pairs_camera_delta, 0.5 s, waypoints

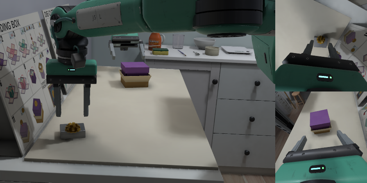R -37 -143 1395, 18 76 -62, -97 3 -24, 110. L -155 46 828, -5 95 30, -99 0 -15, 53. Camera 1213, 4 -95 -30

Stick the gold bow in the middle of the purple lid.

R: rotation rx=+0.0 ry=+0.0 rz=+0.1 | L: position x=-1 y=+33 z=+10 rotation rx=+0.0 ry=+0.4 rz=-0.1
